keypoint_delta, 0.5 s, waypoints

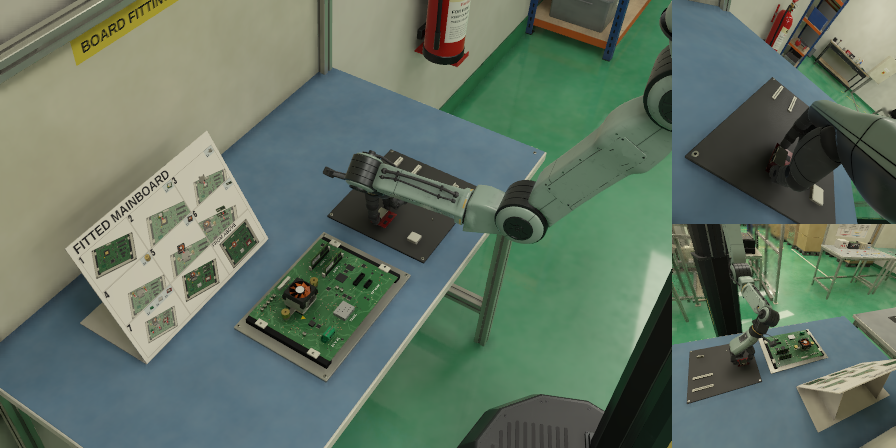R 120 1359 1357, 0 100 0, 55 0 84, 19, tips 19 30 149, 20 83 150, 8 53 90, -13 49 80. Camera 1387, 0 72 70, 100 -1 0

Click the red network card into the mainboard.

R501473488507500518479500490t500513497i501486497m500499492r500500494
